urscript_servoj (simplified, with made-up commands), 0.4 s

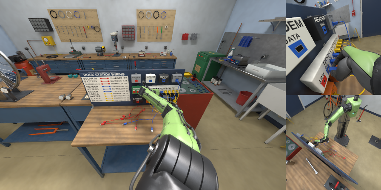R joints 14 61 64 -83 148, 380 -781 216, 40 -65 -65, -86 -51 -1, 0, tips 11 39 121, 15 63 125, 7 45 62, -10 43 56. Torso joints 832. Base. Head -60 36. Camera 89 -70 724, 41 -71 -58, -86 -50 0
servoj([0.2465, 1.0599, 1.1190, -1.4521, 2.5878])
rq_move(255)
set_thumb([0.011, 0.039, 0.121])
set_index([0.015, 0.063, 0.125])
set_middle([0.007, 0.045, 0.062])
set_ring([-0.010, 0.043, 0.056])
set_torso([0.832])
set_base([0.000, 0.000, 0.0000])
set_head([-1.0439, 0.6199])

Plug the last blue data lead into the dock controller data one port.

servoj([0.2886, 1.0499, 1.0961, -1.4553, 2.5540])
set_thumb([0.019, 0.068, 0.106])
set_index([0.022, 0.028, 0.106])
set_middle([0.007, 0.044, 0.063])
set_ring([-0.010, 0.042, 0.056])
